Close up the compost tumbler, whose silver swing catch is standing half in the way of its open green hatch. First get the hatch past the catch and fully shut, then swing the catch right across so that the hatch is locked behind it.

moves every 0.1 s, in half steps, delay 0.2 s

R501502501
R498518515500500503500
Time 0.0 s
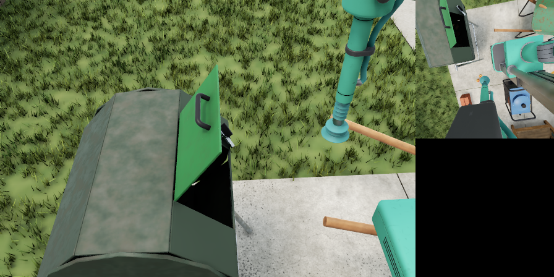C545 R533582332500600500600500500040e625532341

R491542541500500508500
R488562560499500514500
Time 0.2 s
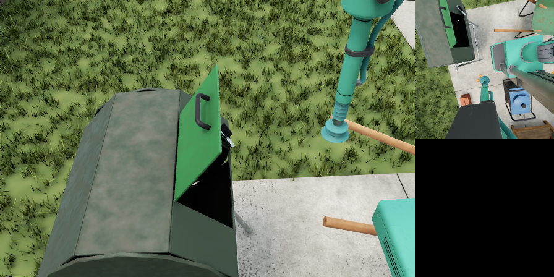C545 R532583332500600500600500500040e625532341

R485572569501500516500
R483574570501500516500
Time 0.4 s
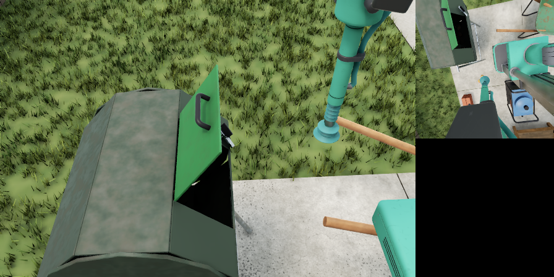C545 R531588338496600500600504500040e627532341

R482576572501500516500
R485576572501500516500
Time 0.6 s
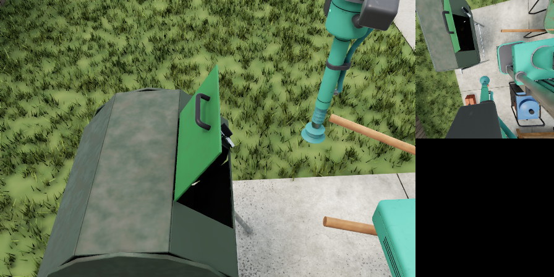C545 R529596346490600499600510500040e632531341

R485576572502500517500
R485574572502500517500
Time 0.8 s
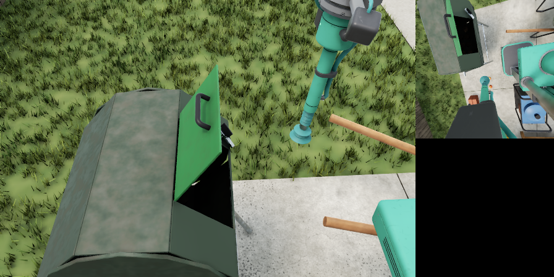C545 R527605353485599499599515500040e634532341

R485574572501500516500
R482576572501500516500
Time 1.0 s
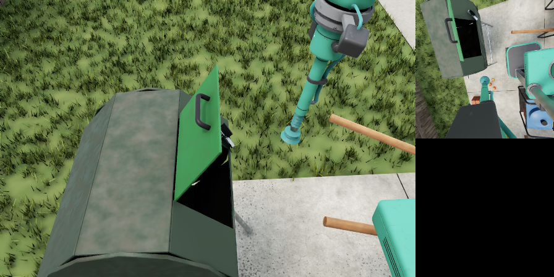C545 R526613361479598499598521500040e635532340

R482576572502500517500
R485576572502502517500
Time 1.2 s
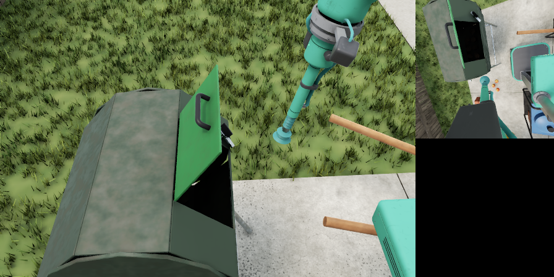C545 R524621369473596499596527500040e634532340

R485574572502502517500
R483576573504500516500
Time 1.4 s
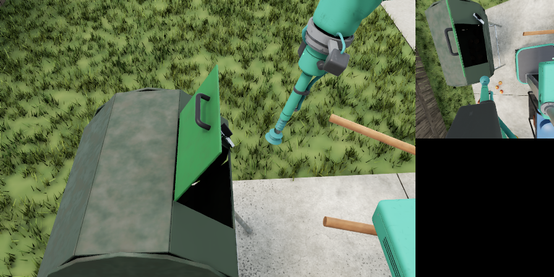C545 R521632379466594499594534500040e630532341

R482576572504500516500
R483576570501500516500
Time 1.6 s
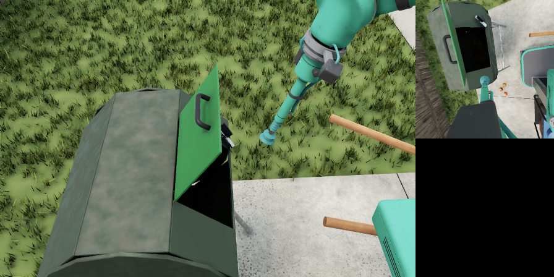C545 R520638385462592499592538500040e628532342

R483574570501500516500
R483574570502502517500
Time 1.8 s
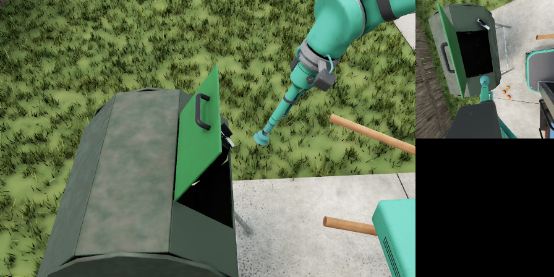C545 R518646393457590499590543500040e623532346

R485574569502502517500
R486572567502502514500
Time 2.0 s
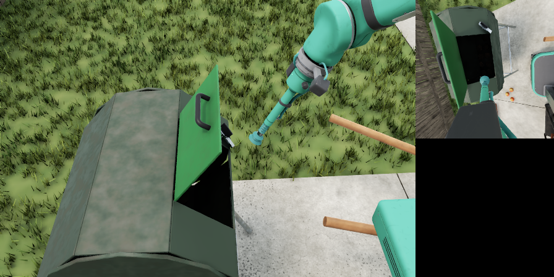C545 R516655401452588499588548500040e617534351

R485570566502500514500
R485568566501500516500
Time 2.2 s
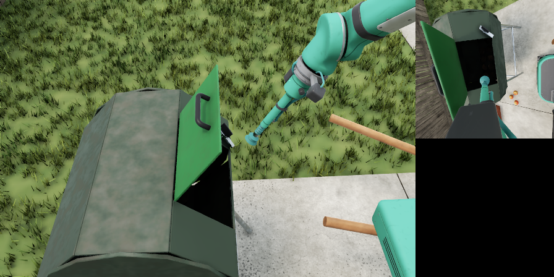C545 R514663409447585499585553500040e611536358

R483572567501502516500e456546576
R482574569502502517500e456550582
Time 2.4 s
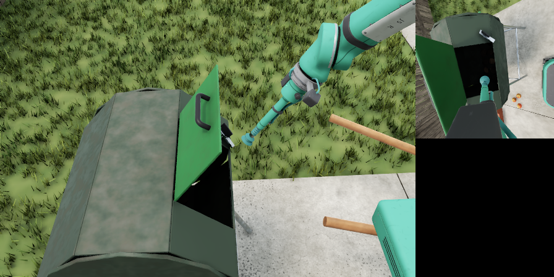C545 R512672418441581499581559500040e603542370

R481574570502500517500
R481574567502500517500
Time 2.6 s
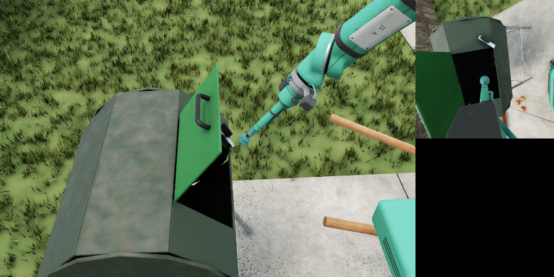C545 R511679423438579499579562499040e601545374

R474576557502500514500
R467574547503502509500
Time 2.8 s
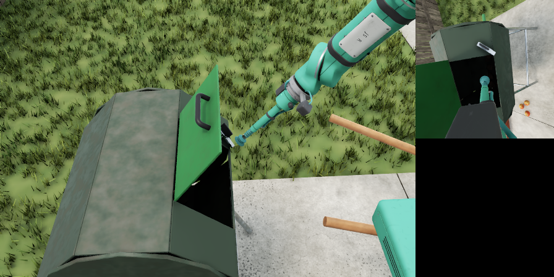C545 R508687431434575499575566500040e596551384

R463570537503502506500
R471564533
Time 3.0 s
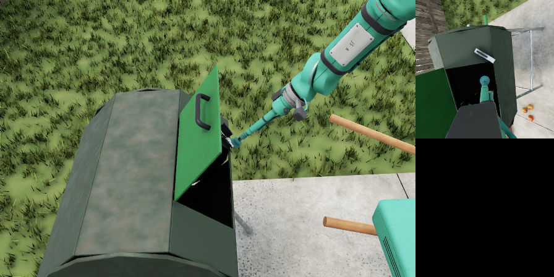C545 R505695437430572499572570500040e592560392

R495556535
R514544542
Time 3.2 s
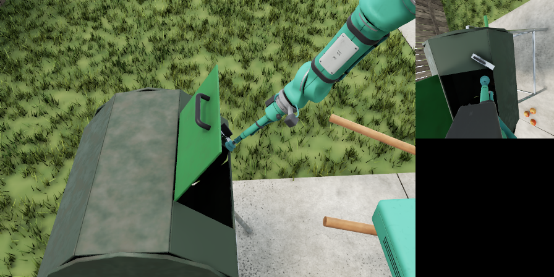C545 R501703441429571499571571500040e588567398

R522532547
R520520539
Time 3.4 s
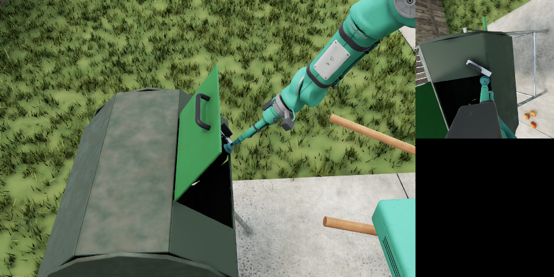C545 R502709446429571500571571500040e586573402

R507504502
R497494479
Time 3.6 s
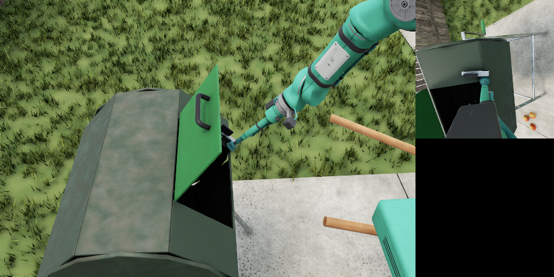C545 R504712451429570500570571500040e587577406

R497494479
hold
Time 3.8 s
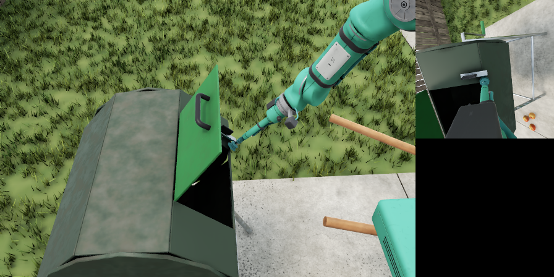C545 R504712450429570500570571500040e587578407

hold
hold
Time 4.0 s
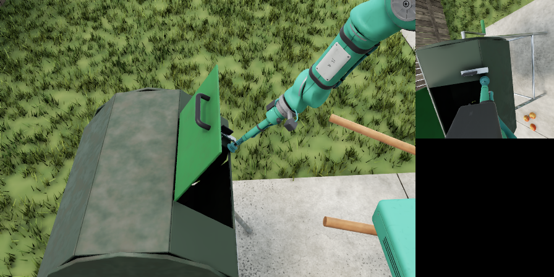C545 R504711448429570500570571500040e587576405

R500502500
R500498500
R504468493
R509430483500500497500
R509406481500500492500
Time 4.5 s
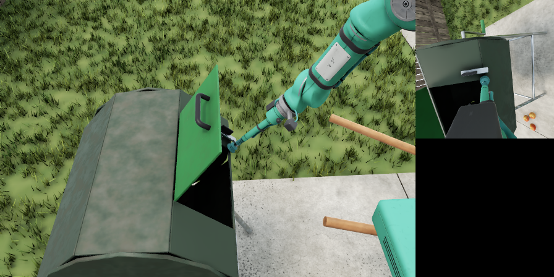C545 R504711448429570500570571500040e587576405

R506396486498500486500
R503396492498500483500
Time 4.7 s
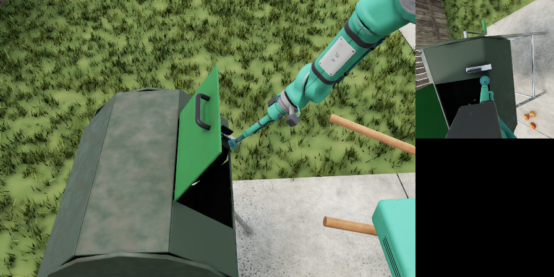C545 R505704447430571501571570500040e589570402

R503400494501498483500
R503402492499498484500
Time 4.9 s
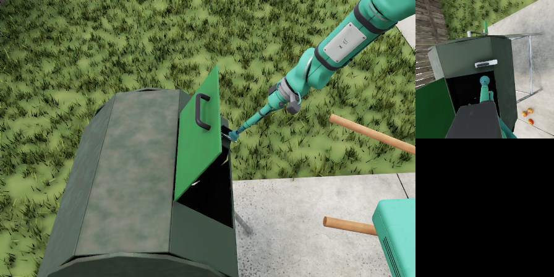C545 R505692445433574500574567500040e592561395

R503402492498500483500
R502402493499500482500
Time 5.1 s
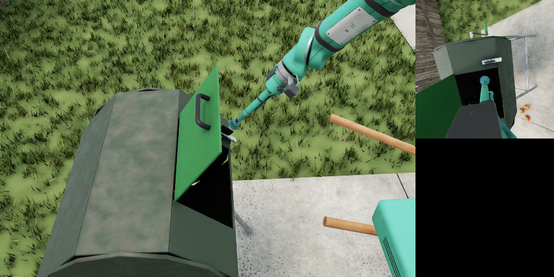C545 R506678444439579501579561501040e596551386

R502398493499500482500
R503396492499500482500
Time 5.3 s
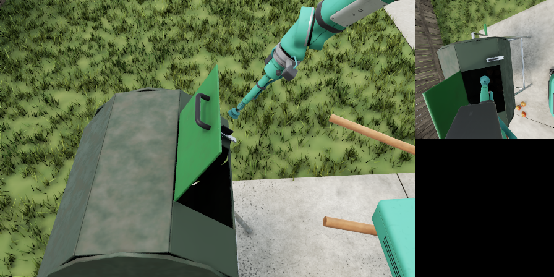C545 R506670443443582500582557500040e597549383

R506394492499500482500
R499396493499500482500
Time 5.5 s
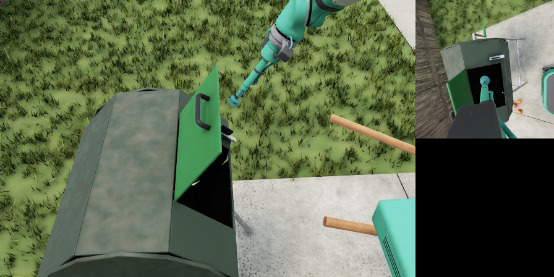C545 R506659443448585501585552500040e599545378

R486402494498498483500
R466418496499498484500
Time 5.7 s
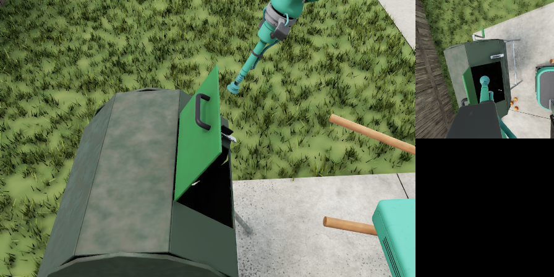C545 R506647442454589501589546500040e601542375

R442442497500500489500
R429476497499500493500
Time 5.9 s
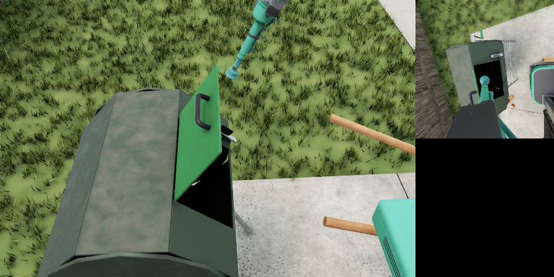C545 R504633441461592500592539500040e598543374

R431516499
R449548501500500500500
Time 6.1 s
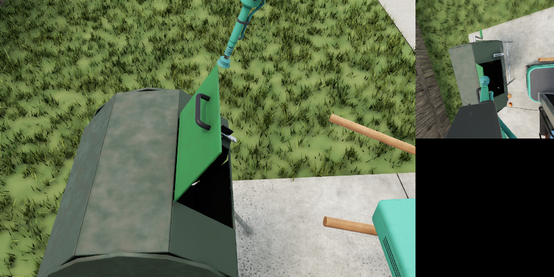C545 R496628440465594500594535500040e592546376

R480564499
R517566501501500504500
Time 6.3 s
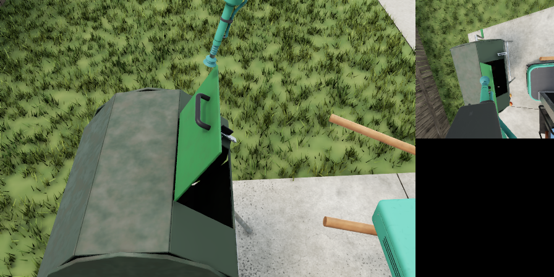C545 R489631440466594500594534500040e587549379

R550562500501500510500
R571562500501500516500
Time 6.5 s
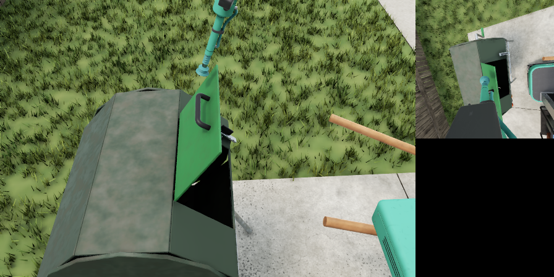C545 R488636440467594500594533500040e586550379

R574570500499500517500
R565580499499500517500
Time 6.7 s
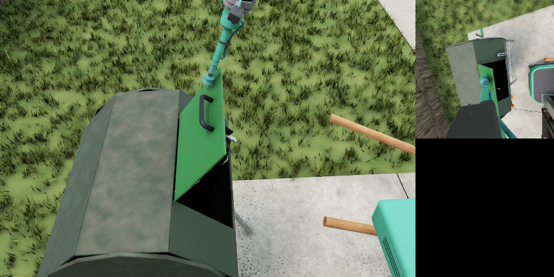C545 R492643441464593500593536500040e590548378

R552590500499500517500
R540594499499500517500
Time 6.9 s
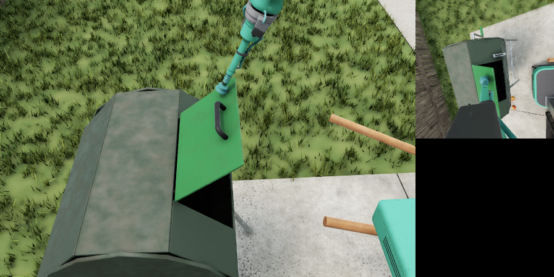C545 R501651441457590500590543500040e596545377

R524594499499500517500
R513590499501500516500
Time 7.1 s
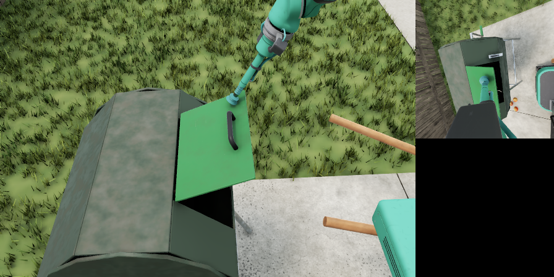C545 R506660441451587500587549500040e598545378

R500590500501500516500e480536543
R492592500501500516500e473544547
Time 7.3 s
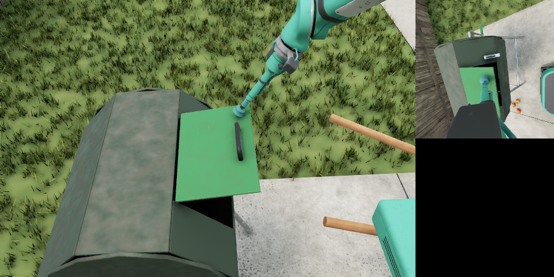C545 R510673441444583500583556500040e598550383

R483586499499500514500e470550547
R476574501501500513500
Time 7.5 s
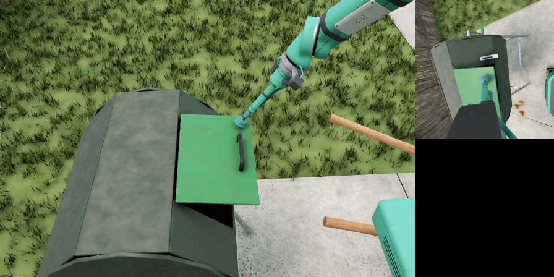C545 R510681440441581500581559500040e596552386

R470564500501500513500
R466558499501500513500
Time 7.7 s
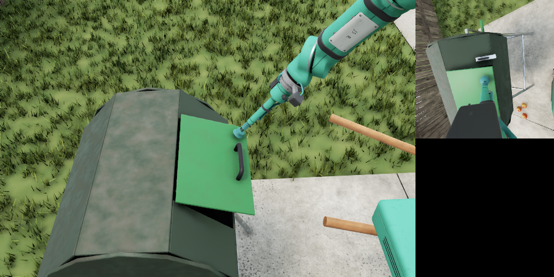C545 R508691440437578499578563500040e593557392

R466548499501502510500
R469540499501502507500
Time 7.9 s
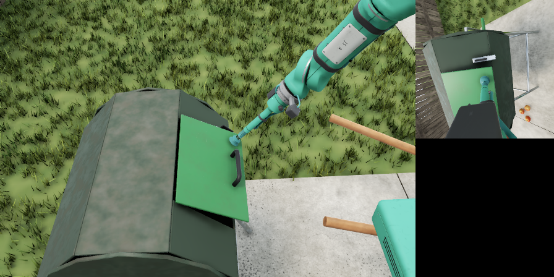C545 R505698441434575499575566500040e590563396

R477526499501500507500
R487514498
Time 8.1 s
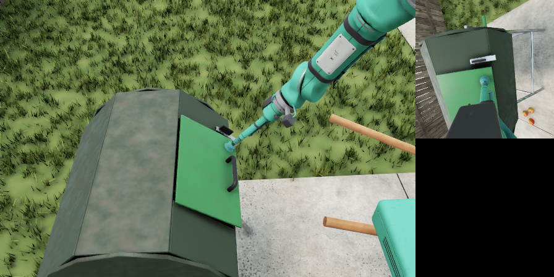C545 R501704441431572499572569500040e586569398

R494504500
hold
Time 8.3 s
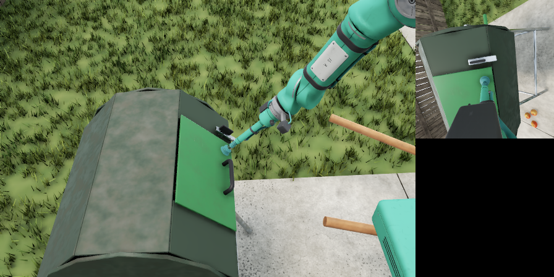C545 R498707441429570500570571500040e584572400

hold
R529498517
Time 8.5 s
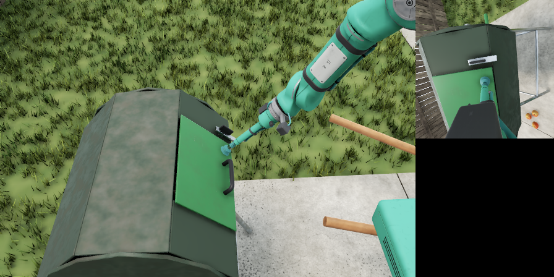C545 R497707441429570500570571500040e584573400

R557498535
R556510563
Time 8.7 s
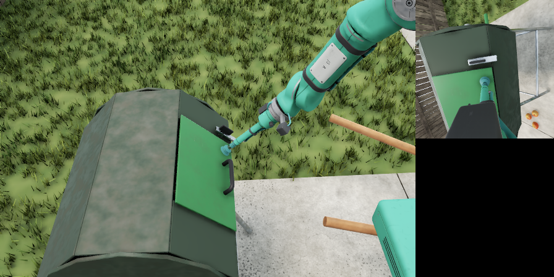C545 R498707441429570500570571500040e586572401

R538522588
R519518600
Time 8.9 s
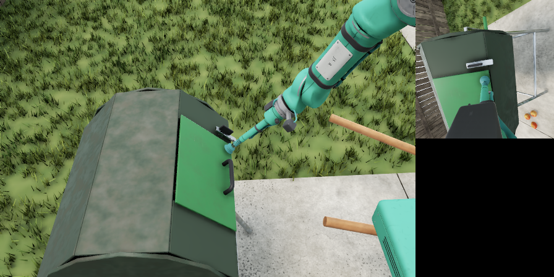C545 R504707444429570500570571500040e588572402

R502508596
R488510563
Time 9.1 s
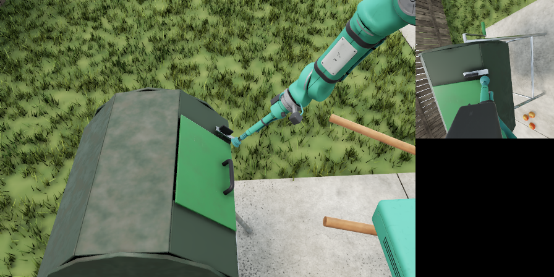C545 R508709454429570500570571500040e590576408

R482518519
R494518467
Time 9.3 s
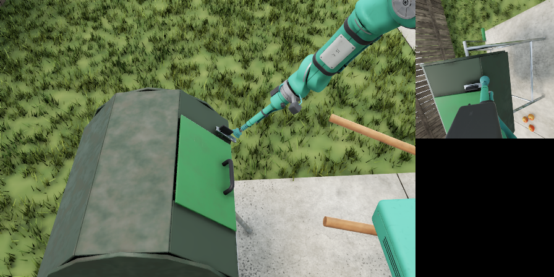C545 R508710466429570499570571500040e591583414

R511514427
R509504401
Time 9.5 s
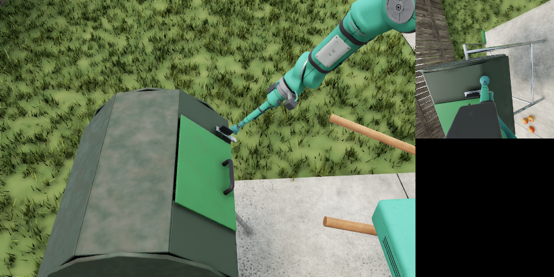C545 R506712467429570499570571500040e590584415

R492492398
R452458422
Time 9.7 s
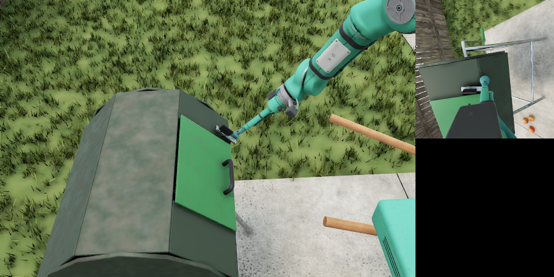C545 R507713460429570500570571500040e589581412

R424434453
R464466485
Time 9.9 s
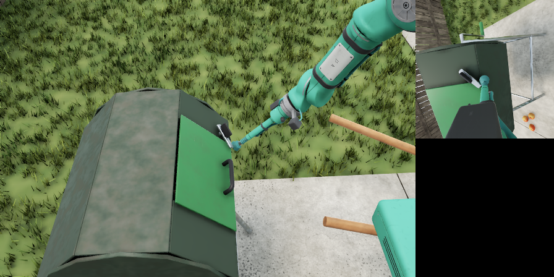C545 R505712446429570500570571500040e587575403

R516498499
R568516502e528492518
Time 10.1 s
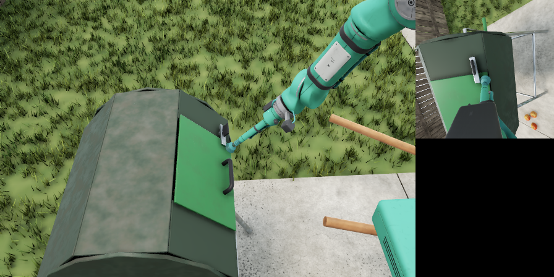C545 R500707444429571501571571500040e586573401

R590498503
R599474504
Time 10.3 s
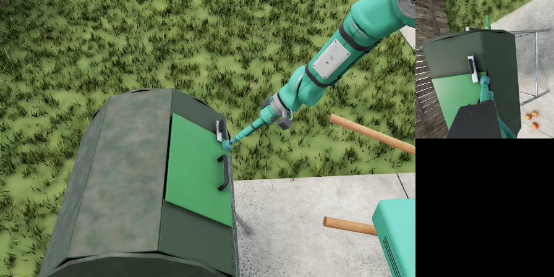C545 R500706443429570500570571500040e587572400

R598460502
R583460502
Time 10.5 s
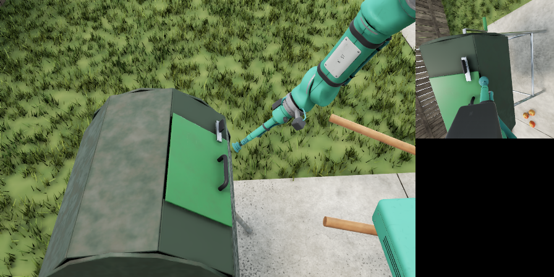C545 R510706443429570500570571500040e591570402

R564470501
R535486500
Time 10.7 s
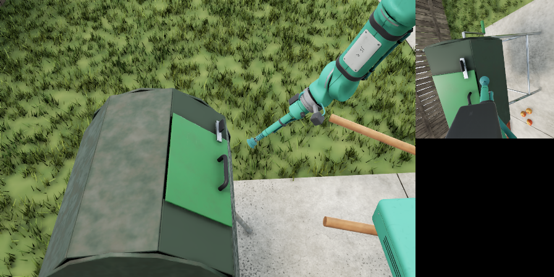C545 R521701444428570500570572500040e598565401

hold
R500502500
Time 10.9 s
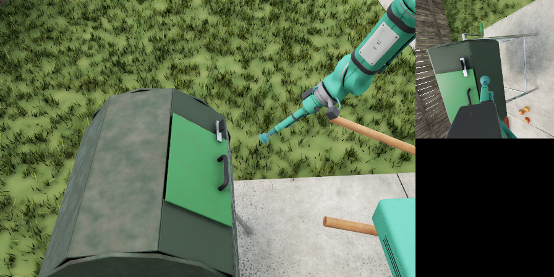C545 R528698444428570500570572500040e603561399

hold
hold
